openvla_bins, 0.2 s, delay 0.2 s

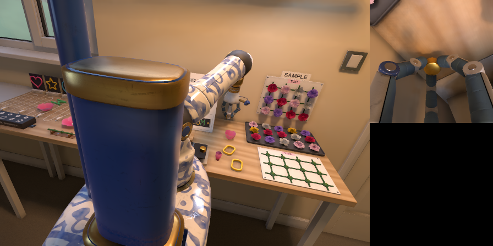R 247 -40 1133, -5 85 52, -98 7 -21, 19, tips 0 -16 146, 16 9 146, -17 9 146. Base. Camera 550, 8 -87 -48

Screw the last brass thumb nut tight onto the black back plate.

134 123 108 160 135 104 9 128 128 128 128 128 128 128 128 128 128 128 128
